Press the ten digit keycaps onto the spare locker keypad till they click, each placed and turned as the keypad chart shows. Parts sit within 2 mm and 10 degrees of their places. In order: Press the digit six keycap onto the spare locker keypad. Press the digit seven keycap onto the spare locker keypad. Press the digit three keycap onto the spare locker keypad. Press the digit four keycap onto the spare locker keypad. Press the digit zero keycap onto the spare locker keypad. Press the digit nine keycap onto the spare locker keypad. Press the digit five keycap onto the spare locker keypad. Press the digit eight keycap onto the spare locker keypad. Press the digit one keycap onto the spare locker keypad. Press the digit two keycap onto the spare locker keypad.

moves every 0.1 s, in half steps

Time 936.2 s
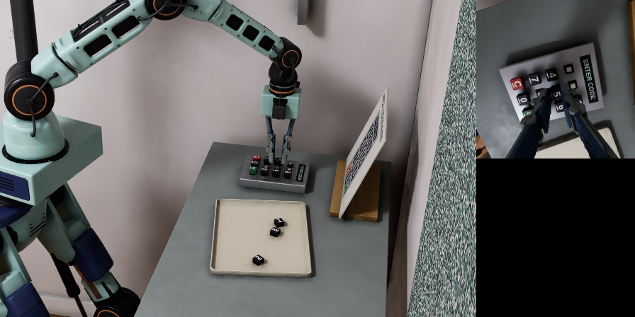C529 R533750696500600500598500483018e463634667

R500500498500500500500
R500500500
hold
hold
R502504498
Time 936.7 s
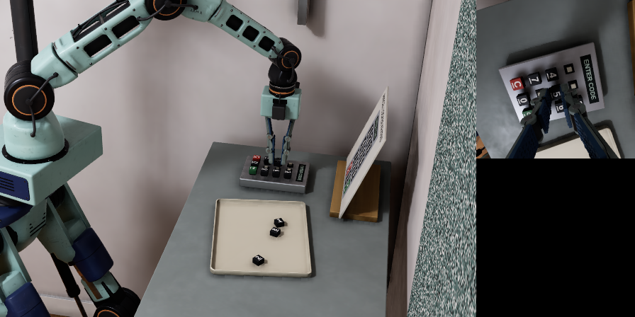C529 R533750696500600500598500483018e463634667

R501510496e507508493
R502512498500502500500e507508493
R500512500
R500512500
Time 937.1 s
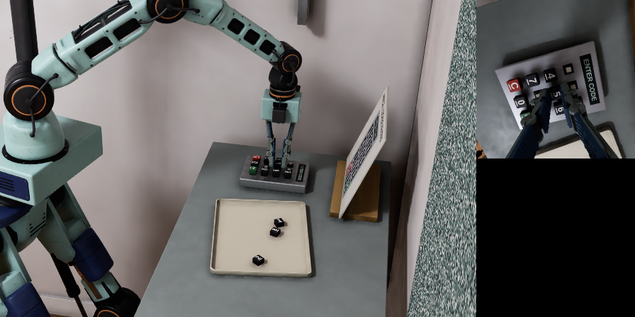C529 R533752696500600500598500482018e464635666

R500514500
R500512500
R500514500
R500516500
R500512500
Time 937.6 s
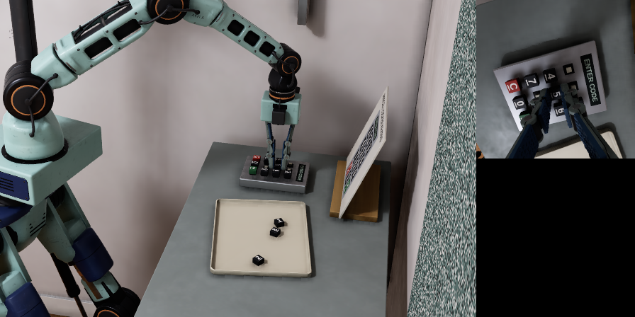C529 R533753696500600500598500482018e465636666

R500508500
R500502500
hold
hold
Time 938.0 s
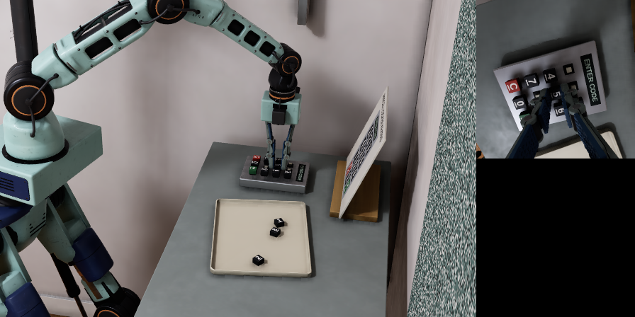C529 R533753696500600500598500482018e465636666

R500500500500500500510
R500500500500500500508
hold
hold
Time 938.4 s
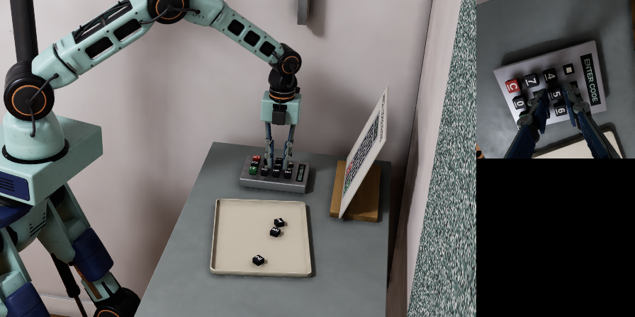C529 R533753696500600500598500482026e465636666

hold
hold
R500490500
R500478498500498500500
R500468484500490500500
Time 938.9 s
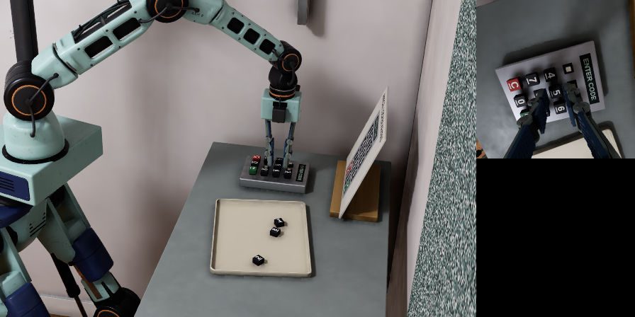C529 R533752696500600500598500482026e464634666

R499466464500480500500
R497474430500462500500
R495486400500446500500
R494496376500434500500
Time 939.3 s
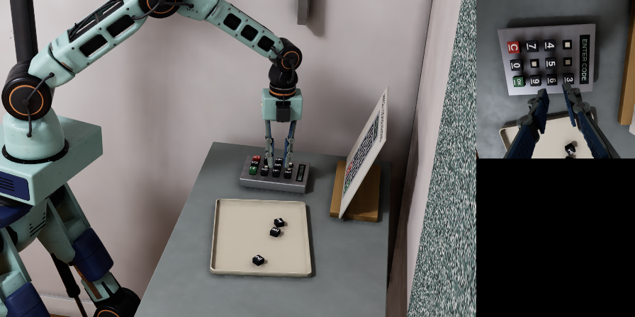C529 R532746682500600500600500509026e461629656

R495500366500426500500
R494506358500422500500e491494400
R494512360500422500500e492504402
R494520370498428500500e493512412
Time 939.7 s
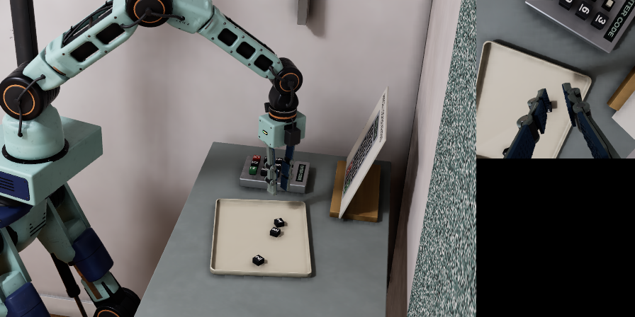C529 R531747652500600500579499562026e459627636

R493526384498436500500
R497528414498452500500
R499526446500470500500
R499520478500486500500
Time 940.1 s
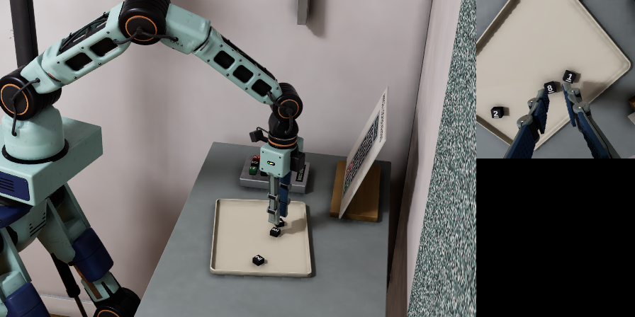C529 R530752633500600500551500586026e458631623

R499512492
R500506500498500500500
hold
hold
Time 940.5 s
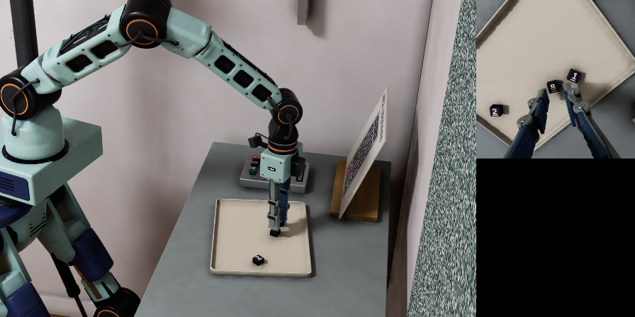C529 R530754632500600500549500587026e459632622

hold
R500510498
R497518494
R498522496
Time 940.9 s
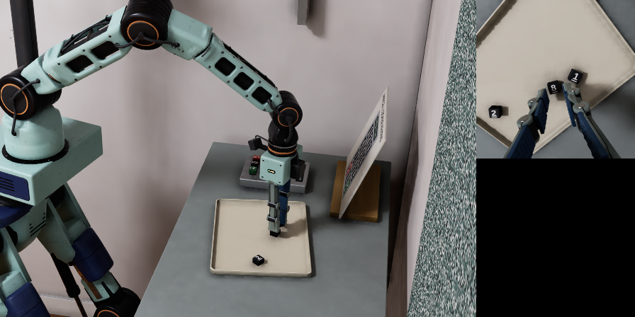C529 R529756631500600500549500587026e460633622

R500520498
R502512500
hold
R500502500
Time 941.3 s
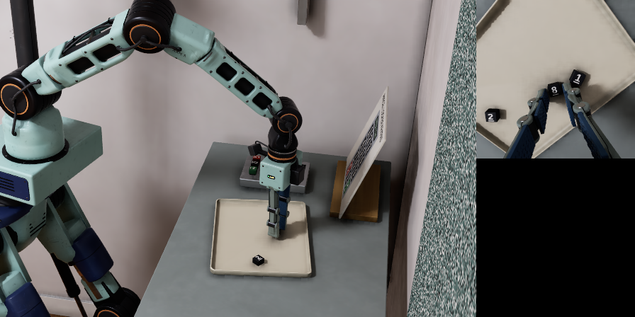C529 R529759631500600500549500587026e461634622

R498502500500500500474
hold
hold
hold
